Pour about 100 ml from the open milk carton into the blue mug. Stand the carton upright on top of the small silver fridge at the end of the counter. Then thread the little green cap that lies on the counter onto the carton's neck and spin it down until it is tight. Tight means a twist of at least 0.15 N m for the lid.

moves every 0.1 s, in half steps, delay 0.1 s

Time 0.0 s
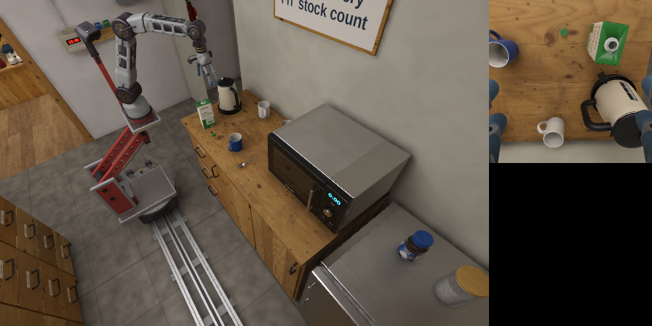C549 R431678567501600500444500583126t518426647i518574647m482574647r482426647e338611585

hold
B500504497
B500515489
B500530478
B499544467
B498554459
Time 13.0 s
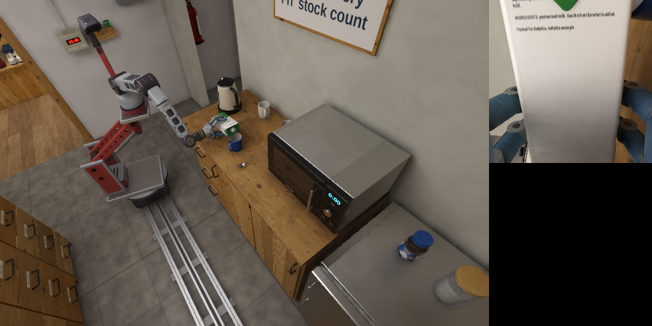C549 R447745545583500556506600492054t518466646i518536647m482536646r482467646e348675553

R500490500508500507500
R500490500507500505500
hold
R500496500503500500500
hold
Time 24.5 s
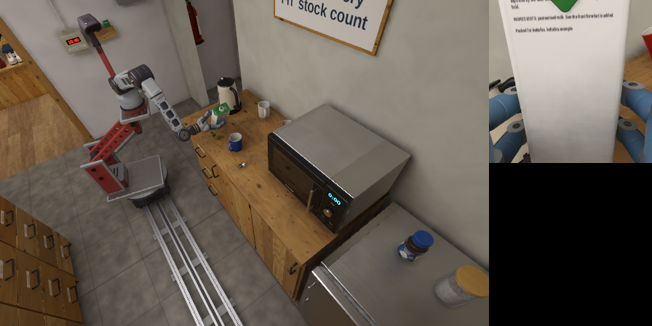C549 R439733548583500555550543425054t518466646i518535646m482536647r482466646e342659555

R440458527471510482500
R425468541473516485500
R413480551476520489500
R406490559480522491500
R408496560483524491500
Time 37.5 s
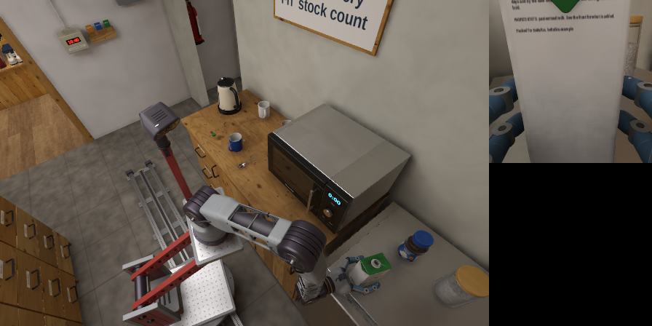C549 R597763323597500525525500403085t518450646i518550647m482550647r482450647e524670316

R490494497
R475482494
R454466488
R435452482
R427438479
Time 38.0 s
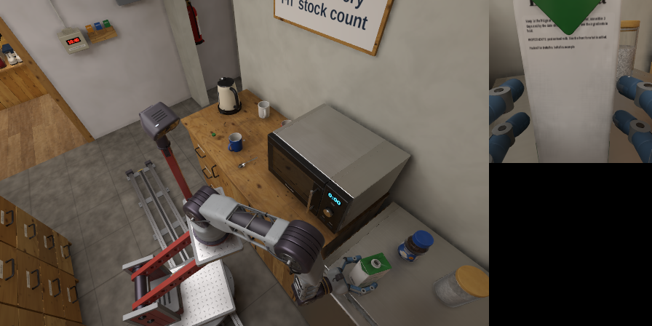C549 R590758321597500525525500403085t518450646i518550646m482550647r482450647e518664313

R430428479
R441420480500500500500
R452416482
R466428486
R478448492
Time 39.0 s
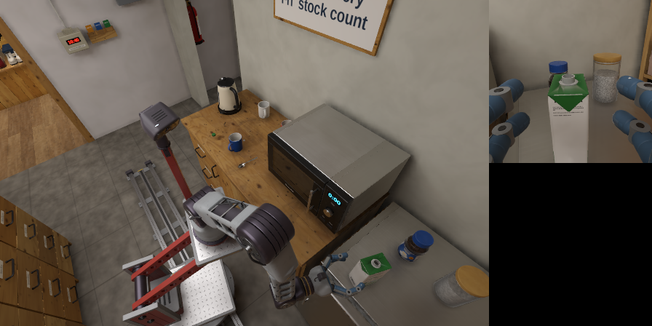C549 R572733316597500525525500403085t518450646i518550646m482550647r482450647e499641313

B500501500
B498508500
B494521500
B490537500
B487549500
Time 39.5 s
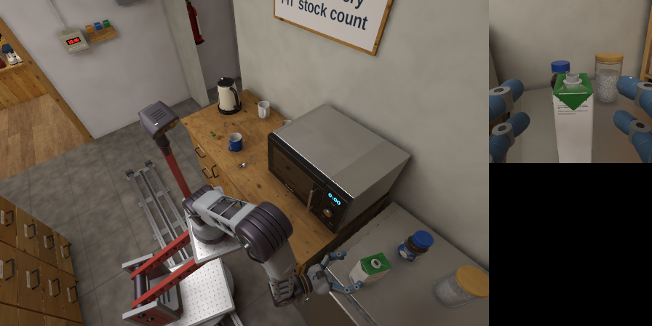C549 R569733320597500525525500403085t518450646i518550646m482550647r482450647e494641320

B485555500
B485556500
B486553500
B488544500
B492531500
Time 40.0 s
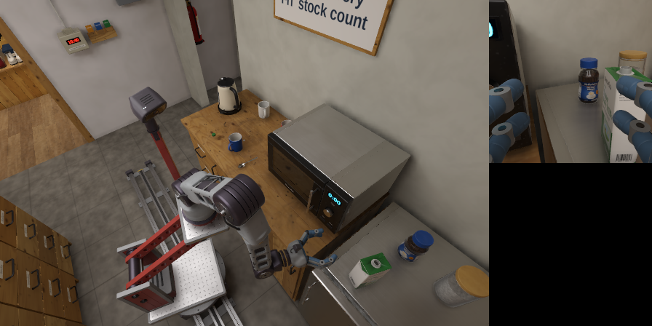C549 R552733344597500525525500403085t518450646i518550646m482550647r482450647e478641343

B496515500
hold
hold
hold
hold
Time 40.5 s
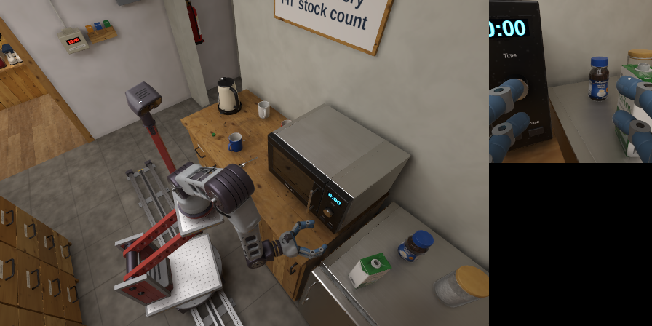C549 R549733349597500525525500403085t518450646i518550646m482550647r482450647e476641346

hold
R488500517498490501500t500504500i500497500m500498500r500502500
R473500537497476502500t500508500i500494500m500494500r500506500
R458498559495462504500t500511500i500491500m500491500r500509500
R449498574492452506500t500510500i500489500m500489500r500511500
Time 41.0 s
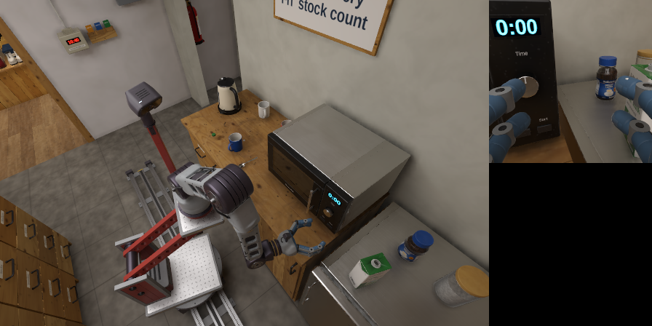C549 R545733354594502535535499406076t518455646i518547646m482547647r482453647e474640346

R443498583489446506500i500488500m500488500r500512500
R442498584488444504500t500506500i500488500m500488500r500512500
R440498586488444504500i500494500m500494500r500506500
R441498587488444504500t500505500i500495500m500495500r500505500
R443498589487444503500t500505500i500496500m500496500r500504500
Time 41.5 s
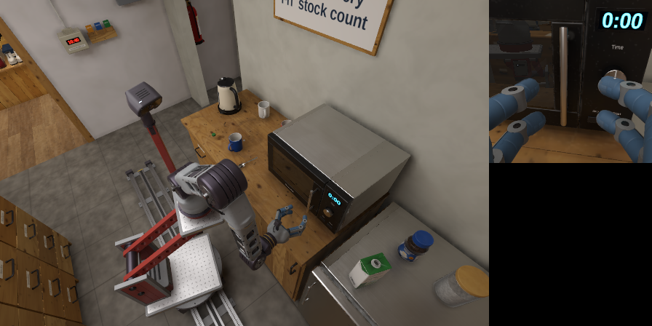C549 R530733377568511573574493433052t518465646i518533647m482533647r482468647e472635349

R443498589486444501500t500505500
R443498589483444501500t500502499i500496499m500496499r500504499
R443500589483444501500t500506499i500490498m500490498r500510498
R443498589484446500500t500501500i500499500m500498500r500502500
R444498590483446498500i500502501m500502501r500498501
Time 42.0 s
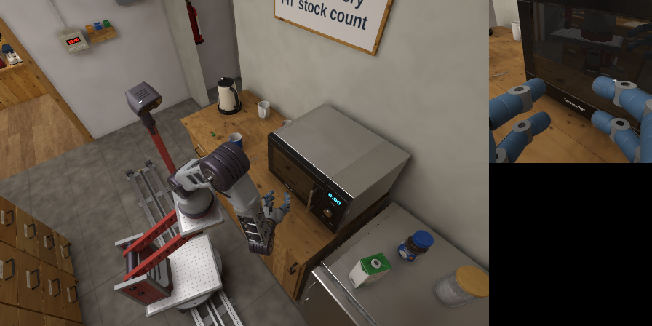C549 R514734401526524594596488477037t518472646i518525645m482525646r482475646e475629362

R442498592483446495500m500505501r500495501
R442498592482446494500
R442498592482448494500
R442496592483448491500
R441498593483448491500
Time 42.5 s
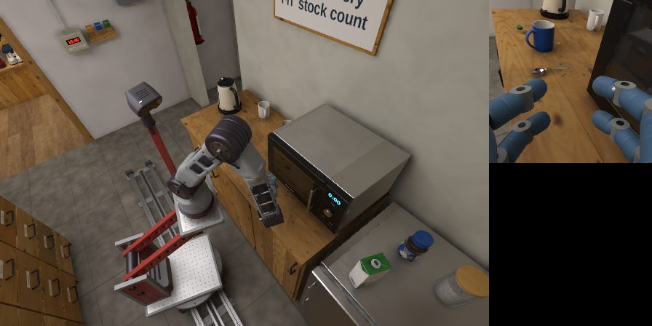C549 R498734425483539591595483525042t518471646i518529647m482529647r482471647e477621384

R441498593483450488500
R439498594483450485500
R439498594485450484500
R440498596485450484500
R440498596486450483500
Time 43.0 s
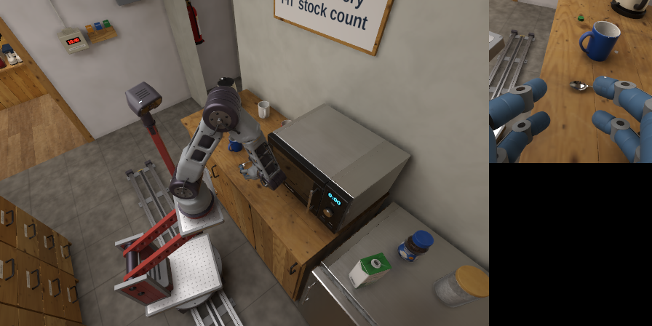C549 R481734449451556568571480567042t518471646i518529647m482529647r482471647e469614409

R439498594488450482500
R439498594489450480500
R438498595490452477500
R437498598490452477500
R436498596493452478500
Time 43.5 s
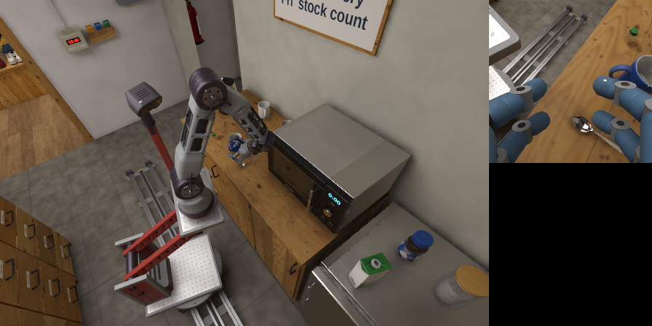C549 R465734474440572535530480593042t518471646i518529647m482529647r482471647e455610429

R437500598494450477500
R437502598499452476500
R440504598500452474500
R442508597500452474500
R443512602501452476500
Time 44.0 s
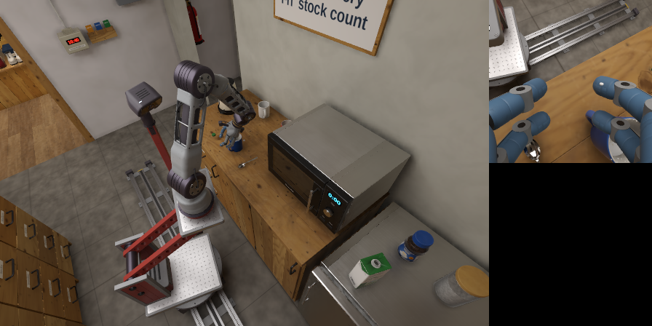C549 R448734499449586506483483597042t518471646i518529647m482529647r482471647e443611445

R447518603504452476500
R450522601506452475500
R453528601507452474500
R455532602510452474500
R461538602513452477500
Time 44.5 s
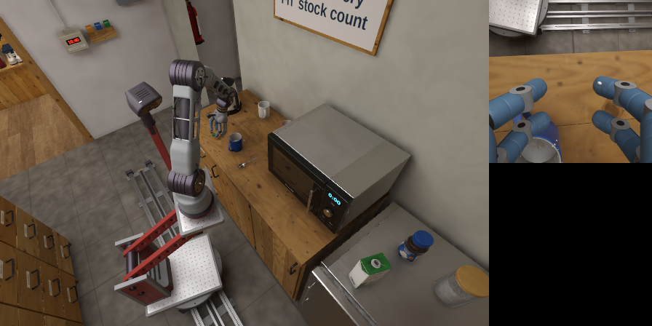C549 R435740525471595491440489579042t518471646i518529647m482529647r482471647e433619465

R464540600513452477500
R466548599515454478500
R466552593517454479500
R471564582516458482500
R477572567513464484500
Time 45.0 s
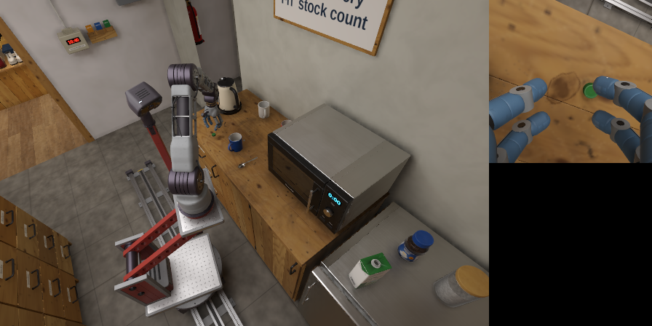C549 R427752551494600495411497546042t518471646i518529647m482529647r482471647e424632482

R487566541508480491500
R496550518505492496500
R500526503
hold
hold
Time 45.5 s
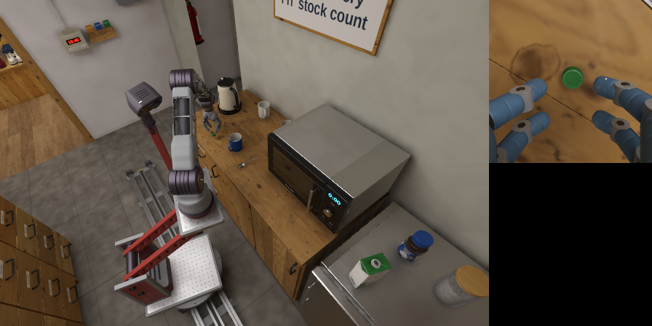C549 R424765558500600500406501533042t518471646i518529647m482529647r482471647e421639488

hold
hold
hold
hold
R502500499
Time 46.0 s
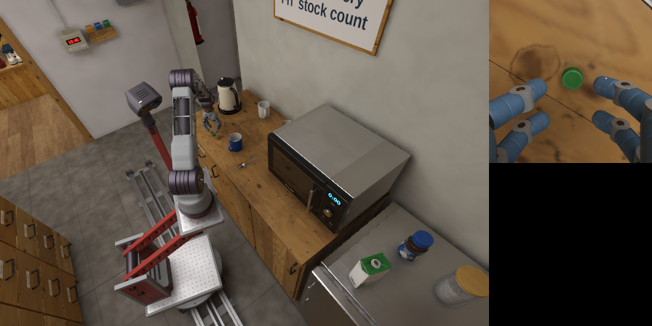C549 R424765558500600500406500534042t518471646i518529647m482529647r482471647e421639488

hold
hold
hold
R499516506i500499500m500499500r500501500
R499530511501502502500t500504500i500493499m500493499r500507499
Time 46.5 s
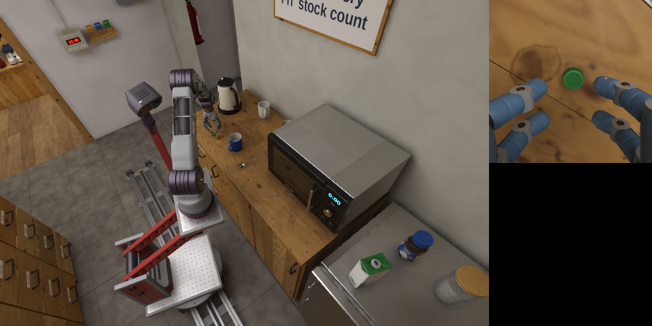C549 R424765558500600500406500534042t518471646i518529647m482529647r482471647e421640489

R499540508t500501500i500498500m500498500r500501500
R498538504t500502500i500496499m500496499r500504499
R500532503t500499500i500502500m500502500r500498500
R498520501
R500508500
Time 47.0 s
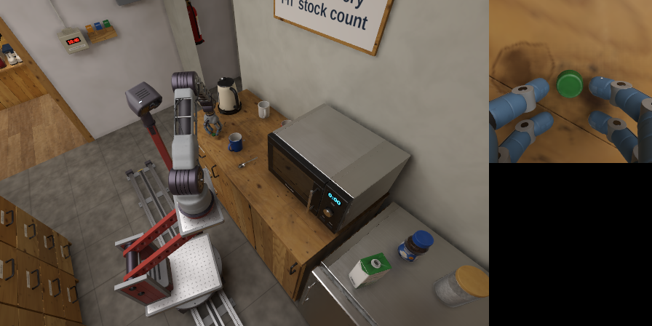C549 R424774560500600500406500534036t518473646i518525646m482525646r482474646e422645493

hold
Rm500501501
Rr500499501
Rt500501501i500499501m500500501r500500501
Rt500505500i500496500m500496500r500504500
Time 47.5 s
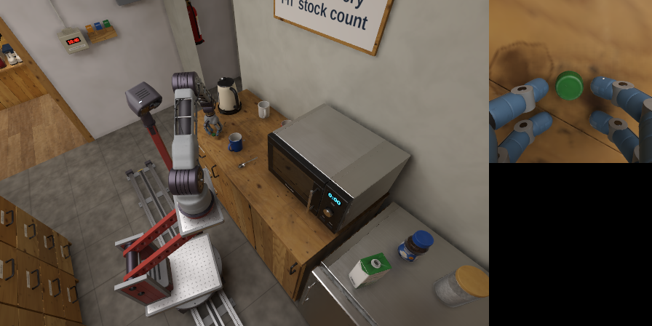C549 R424774560500600501406499534038t518473646i518527646m482526646r482473646e422645493

R502502499t500508500i500492500m500493500r500508500
Rt500510500i500489500m500489500r500511500
Rt500503499i500496499m500496499r500503499
Rt500506498i500490497m500491497r500509497
Rt500511495i500483493m500486494r500514494
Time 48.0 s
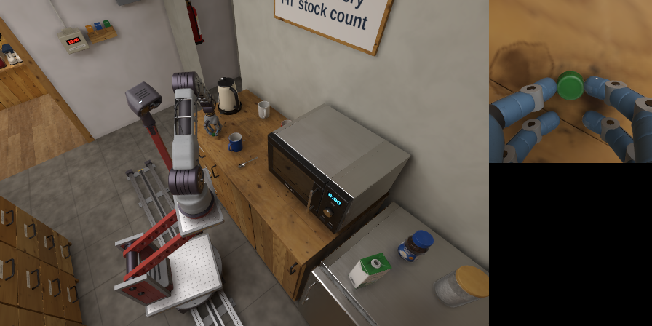C549 R424774560500600501406499534025t518480647i518520647m482518646r482481646e422645493

Rt500514495i500481493m500484494r500517494
R500502500t500510497i500487496m500493498r500507498
Rt500506498i500493498m500504502r500496502
Rt500507498i500491498m500504502r500496502
Rt500508498i500489497m500501501r500499501
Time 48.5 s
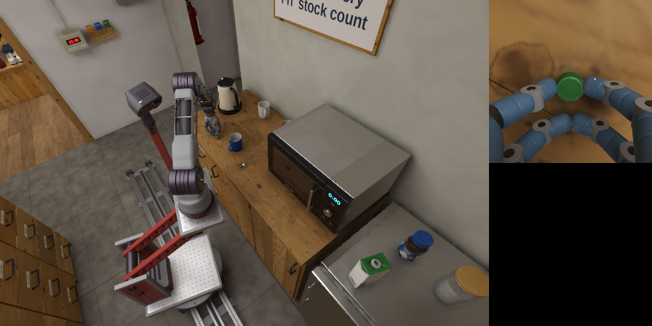C549 R424774560500600500406500534022t518481646i518519646m482509643r482491643e422645493

Rt500510497i500487496m500497499r500503499
Rt500511496i500485495m500494498r500505498
Rt500513496i500483494m500493497r500506497
Rt500514495i500481493m500493497r500507497
Rr500506497
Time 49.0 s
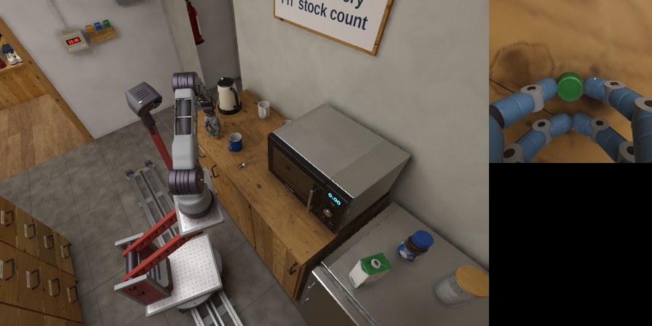C549 R424774560500600500406500534022t518481646i518519646m482506642r482493642e422645493

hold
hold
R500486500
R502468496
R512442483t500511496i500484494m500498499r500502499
